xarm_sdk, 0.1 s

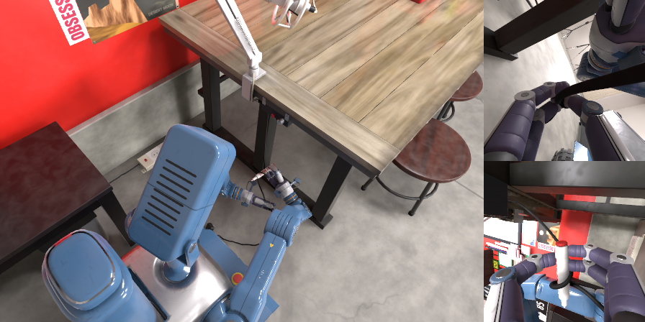R 616 128 391, 13 93 33, 20 31 -93, 11, tips 0 -17 130, 12 11 130, -12 11 130. L 550 26 251, 42 -90 -9, -35 -26 90, 0, tips 0 -11 138, 12 -1 141, -12 8 142. Camera -26 -311 1491, 43 40 -81, 71 -70 3
right.set_servo_cartesian([616.1, 127.8, 390.9, -70.3, -8.5, -10.7])
right.set_gripper_position(74)
right.move_thumb(0.0, -17.2, 130.4)
right.move_index(11.5, 11.1, 130.4)
right.move_middle(-11.5, 10.7, 129.9)
left.set_servo_cartesian([550.4, 25.6, 250.8, 95.9, -25.3, 22.5])
left.set_gripper_position(0)
left.move_thumb(0.0, -11.2, 138.0)
left.move_index(11.5, -0.5, 140.8)
left.move_middle(-11.5, 7.6, 142.1)

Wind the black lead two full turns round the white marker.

right.set_servo_cartesian([624.2, 132.5, 387.5, -69.4, -11.7, -14.2])
right.set_gripper_position(0)
right.move_thumb(0.0, 5.9, 113.2)
right.move_index(11.5, -7.3, 118.5)
right.move_middle(-11.5, -5.9, 120.0)
left.set_servo_cartesian([542.8, 16.1, 256.4, 94.6, -22.9, 23.6])
left.move_thumb(0.0, -31.9, 121.1)
left.move_index(11.5, 15.3, 131.9)
left.move_middle(-11.5, 28.3, 128.0)
